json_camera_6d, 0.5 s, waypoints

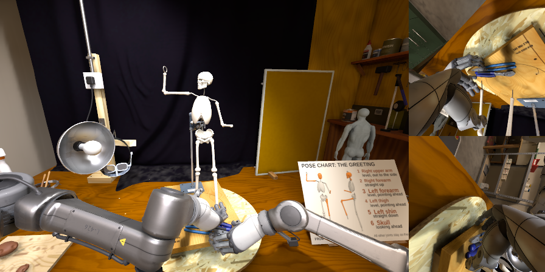R 73 334 561, -44 32 84, -76 36 -54, 79, tips 11 3 133, 24 98 135, -1 98 135, -13 97 132. L 9 208 531, 13 -15 98, -62 -78 -4, 56, tips 13 -15 134, 25 -87 136, 6 -87 135, -12 -88 132. Base. Head 0 15. Camera 542, 0 -97 -26
{"right": {"position": [0.073, 0.334, 0.561], "rotation": [0.472, 0.877, -0.084, -0.762, 0.358, -0.539], "gripper": 0.079, "thumb": [0.011, 0.003, 0.133], "index": [0.024, 0.098, 0.135], "middle": [-0.001, 0.098, 0.135], "ring": [-0.013, 0.097, 0.132]}, "left": {"position": [0.009, 0.208, 0.531], "rotation": [-0.770, 0.606, 0.199, -0.624, -0.781, -0.037], "gripper": 0.056, "thumb": [0.013, -0.015, 0.134], "index": [0.025, -0.087, 0.136], "middle": [0.006, -0.087, 0.135], "ring": [-0.012, -0.088, 0.132]}, "base": [0.000, 0.000, 0.000], "head": [-0.001, 0.262]}

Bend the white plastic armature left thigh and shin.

{"right": {"position": [0.075, 0.352, 0.569], "rotation": [0.530, 0.843, -0.093, -0.748, 0.413, -0.519], "gripper": 0.080, "thumb": [0.011, 0.003, 0.133], "index": [0.024, 0.098, 0.135], "middle": [0.020, 0.100, 0.136], "ring": [-0.011, 0.100, 0.132]}, "left": {"position": [-0.008, 0.197, 0.542], "rotation": [-0.894, 0.106, 0.435, -0.226, -0.945, -0.234], "gripper": 0.056, "thumb": [0.012, -0.014, 0.134], "index": [0.025, -0.087, 0.136], "middle": [0.007, -0.086, 0.135], "ring": [-0.012, -0.088, 0.132]}, "base": [0.000, 0.000, 0.000], "head": [-0.001, 0.263]}
